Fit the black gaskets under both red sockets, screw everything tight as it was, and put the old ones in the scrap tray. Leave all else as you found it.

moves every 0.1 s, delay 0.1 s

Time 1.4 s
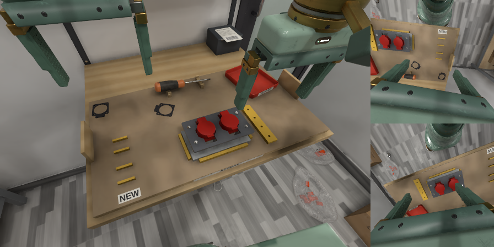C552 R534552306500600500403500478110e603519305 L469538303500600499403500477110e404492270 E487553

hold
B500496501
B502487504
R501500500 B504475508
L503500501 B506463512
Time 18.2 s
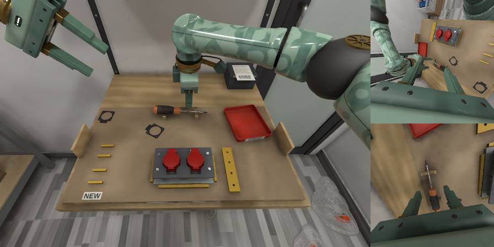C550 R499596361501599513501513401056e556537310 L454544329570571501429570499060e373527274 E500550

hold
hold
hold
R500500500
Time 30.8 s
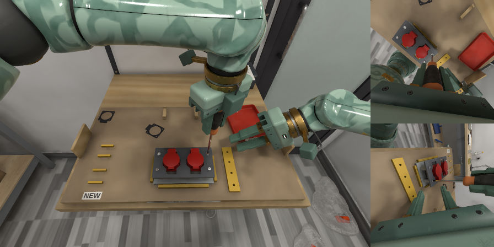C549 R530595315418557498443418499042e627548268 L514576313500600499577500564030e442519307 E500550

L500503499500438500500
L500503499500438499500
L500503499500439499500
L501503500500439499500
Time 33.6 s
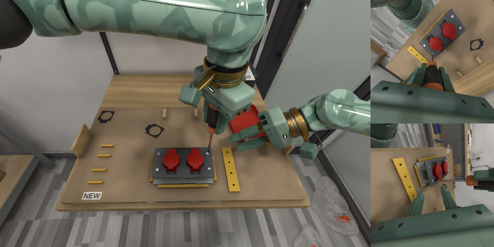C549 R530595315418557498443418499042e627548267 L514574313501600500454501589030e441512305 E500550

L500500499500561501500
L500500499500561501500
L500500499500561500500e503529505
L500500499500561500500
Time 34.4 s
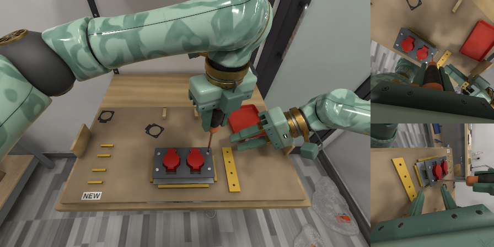C549 R530594315418557498443418499042e627548267 L514574313499600499597501526030e443533308 E500550

L500500499500561500500e504515499
L500500499500561500500e502505499
L500500499500560501500e501502499
L500501500500560500500e500500500
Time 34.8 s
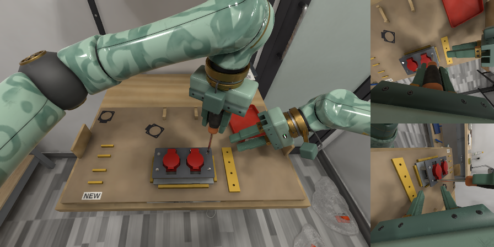C549 R530595315418557498443418499042e627548267 L514575313499600500581500441030e445541308 E500550

L500502500500557500500e500503500
L499504500500536500500
L499506499500510500500
L500504499500479500500
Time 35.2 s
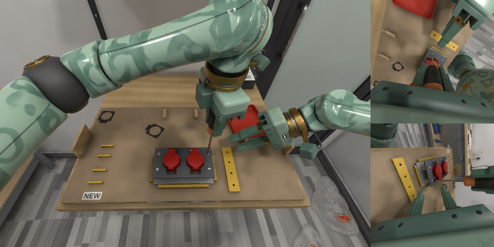C549 R530595315418557498443418499042e627548267 L514576313500600501530501405030e445543308 E500550

L500503499500455500500
L500503500500443500500
L500503499500439500500
L500503499500438500500e496480500
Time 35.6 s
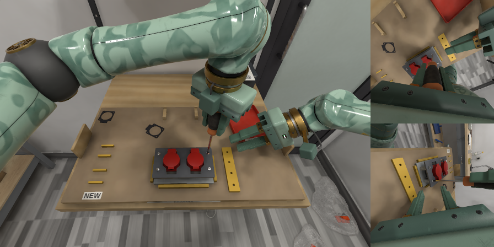C549 R530595315418557498443418499042e627548268 L514576313500600500586501449030e443533309 E500550

L500503499500438500500
L499503500499438500500e496482498
L499503499499437499500
L500503499500437500500
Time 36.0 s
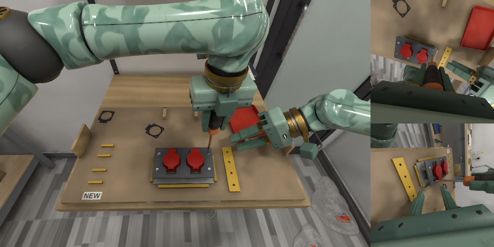C549 R530595315418557499443418499042e627548268 L514576313500600500594500535030e441525308 E500550

L500503499500437500500
L500503499499438500500
L500503499499438500500
L500503499500438500500
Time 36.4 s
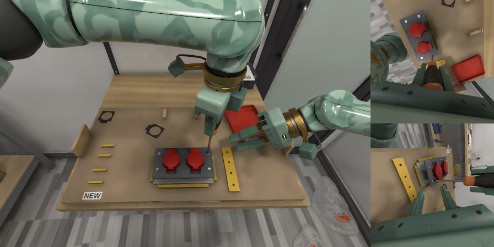C549 R530595315418557498443418499042e627548268 L514576313500600500532500595030e442514305 E500550

L500503499500437500500
L500503499500437499500
L500503499499437499500
L500503499500437499500
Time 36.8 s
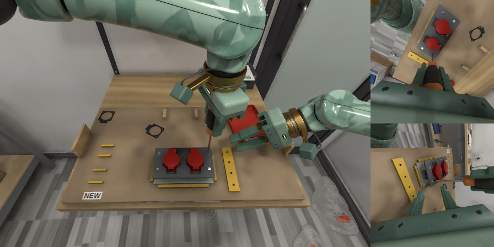C549 R530595315418557498443418499042e627548268 L514576313501600500445500584030e444503301 E500550

L501503499500438499500
L500503499500438499500e510482488
L500503500500438499500e506489492
L500503500500438499500e503498498
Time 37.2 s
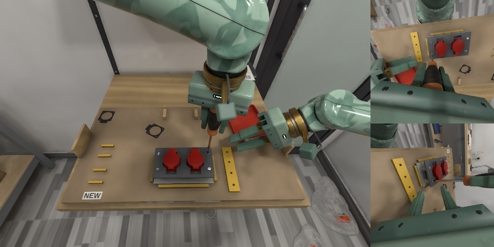C549 R530595315418557498443418499042e627548268 L514576313501600501402500521030e447496297 E500550

L500503500500441499500e499503502
L500503500500462499500
hold
hold
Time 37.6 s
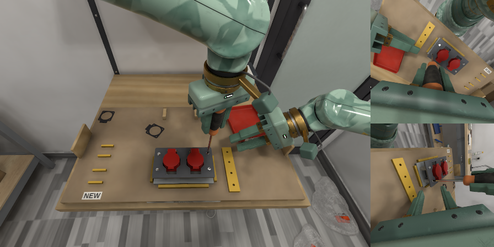C549 R530595315418557498443418499042e627548267 L514576313500600501410500457030e448495296 E500550

L500503499500499500500
hold
L500502500
L500498500500503500500
L500494500500510500500
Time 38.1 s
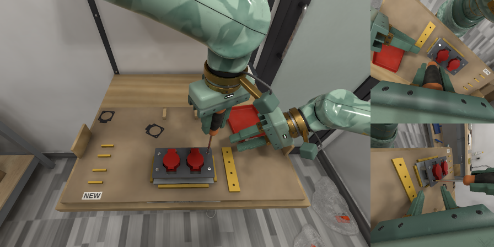C549 R530595315418557498443418499042e627548267 L514576313500600501410500457030e448495296 E500550

L500494499500524500500
L500497499500539500500
L500499500500551500500
L500500500500558500500
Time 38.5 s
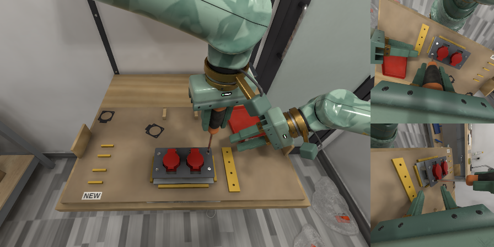C549 R530595315418557498443418499042e627548267 L514574312500600501401501489030e446498298 E500550

L500500500500560501500
L500500499500560501500
L500499499500561501500
L500500499500561501500
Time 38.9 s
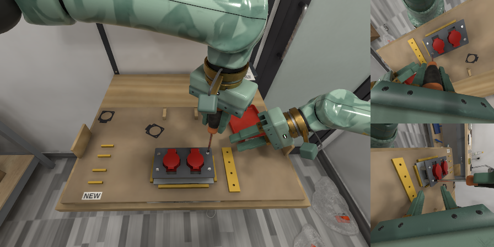C549 R530595315418557498443418499042e627548267 L514574312501600500435501576030e441512304 E500550

L500500499500561501500
L500500499500561500500
L500500499499560500500e501529506
L500500499500560501500
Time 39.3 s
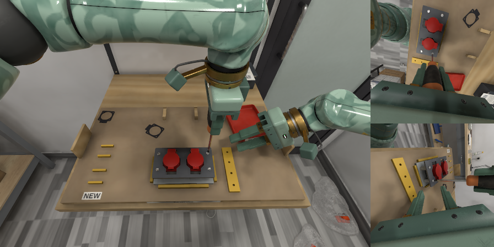C549 R530595315418557498443418499042e627548267 L514574312501600500508500600030e441520307 E500550

L500500500500561501500
L500499499500561500500
L500500499500561500500e505527501
L500500499500561500500
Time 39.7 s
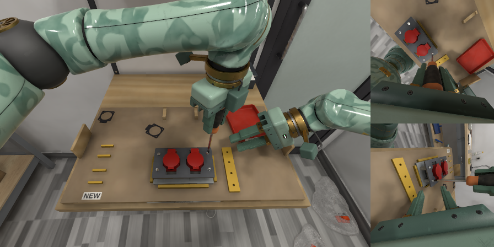C549 R530595315418557498443418499042e627548267 L514574312500600499583501556030e442531308 E500550

L500500500500560501500
L500499499500560501500e505515499
L500499499500560500500e502507500
L500500499500561500500e500502500
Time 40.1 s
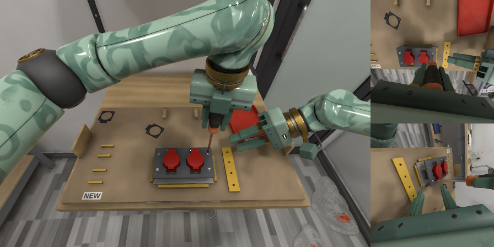C549 R530595315418557498443418499042e627548267 L514574312499600500592501461030e445541308 E500550

L499501500500561500500e499499500
L500502500500557500500e500504500
L500505500500536500500
L500506500500510500500
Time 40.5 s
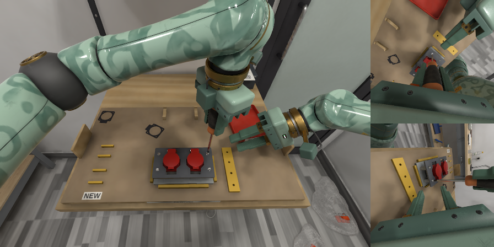C549 R530595315418557498443418499042e627548267 L514575313500600500533501405030e445542308 E500550

L500504499500479500500
L500504499500455499500
L500503499500443499500
L500503500499439500500
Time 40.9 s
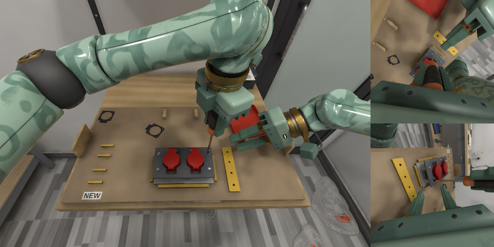C549 R530595315418557499443418499042e627548267 L514576313500600501557501418030e444539308 E500550

L500503499499438500500e497477499
L500503499500437500500e497483499
L500503499500437500500
L500503499499438500500
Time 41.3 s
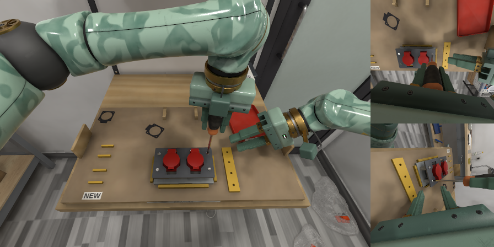C549 R530595315418557498443418499042e627548268 L514576313500600500600500492030e442529308 E500550

L500503499499438499500
L500503499500438499500
L500503499500438500500
L500503499499438500500
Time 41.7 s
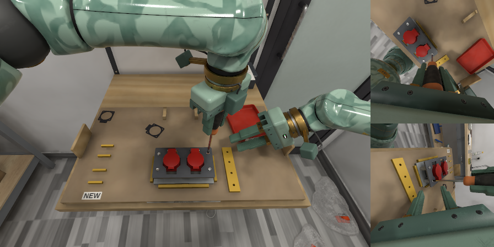C549 R530595315418557498443418499042e627548267 L514576313501600500569500572030e441518307 E500550

L500503499499438499500
L500503499500437499500
L500503499500438499500
L501503499499438500500
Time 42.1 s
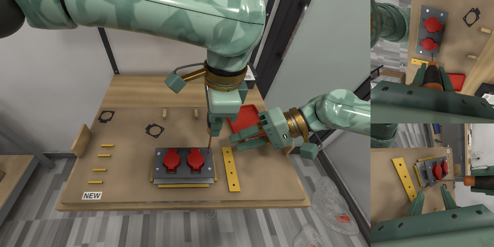C549 R530595315418557498443418499042e627548267 L514576313501600500476500597030e443505302 E500550

L501503499499438500500
L500503499500437499500
L500503499500437499500
L500503499500437499500e506490493
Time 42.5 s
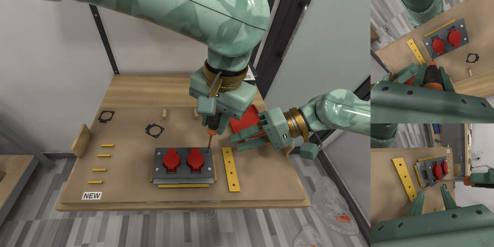C549 R530595315418557498443418499042e627548267 L514576313501600500409500542030e448495296 E500550

L501503499500438499500e502500500
L500503500500442499500e499504503
L500503500500463499500e498504503
L500503500500485499500
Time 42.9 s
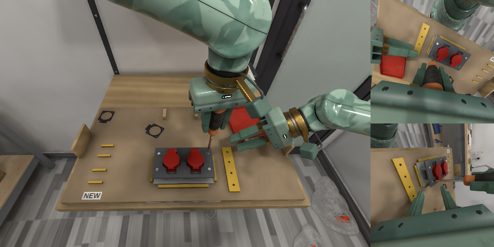C549 R530595315418557498443418499042e627548267 L514576312500600501408500461030e448495296 E500550

hold
hold
L500498499500503500500
L500494499500509500500
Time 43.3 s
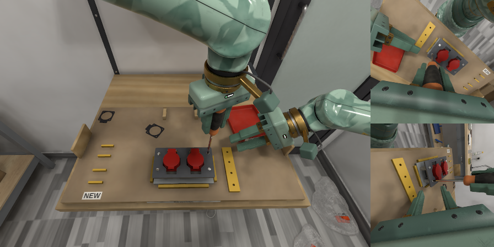C549 R530595315418557498443418499042e627548267 L514576312500600501410500457030e448495296 E500550

L500494500500524500500
L500497500500540500500
L500499500500552500500
L500500500500558501500
